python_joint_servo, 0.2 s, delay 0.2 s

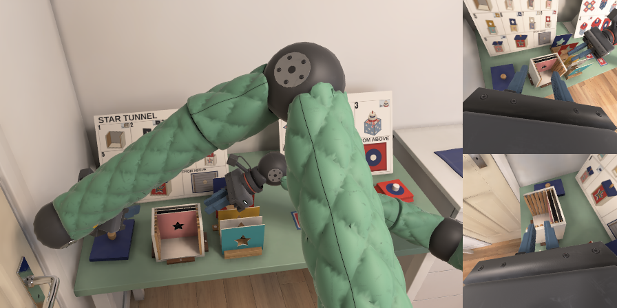R joints 64 7 -62 86 -103 55 -19, 805 324 963, 9 83 -55, 99 -11 0, 18. L joints 127 -5 124 111 -75 -90 45, 747 535 1069, 67 -48 -56, -58 -81 0, 48. Torso joints 605. Base. Camera 68 445 1719, 77 -19 -61, -24 -97 0
right.servo_j([1.110, 0.124, -1.079, 1.509, -1.799, 0.968, -0.335])
right.gripper.move(0.018)
left.servo_j([2.223, -0.094, 2.161, 1.929, -1.301, -1.572, 0.790])
left.gripper.move(0.048)
torso.move(0.605)
base.move(0.000, 0.000, 0.000)

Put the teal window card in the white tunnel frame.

right.servo_j([1.052, 0.272, -1.070, 1.713, -1.802, 0.980, -0.289])
left.servo_j([2.222, -0.092, 2.161, 1.927, -1.301, -1.572, 0.790])
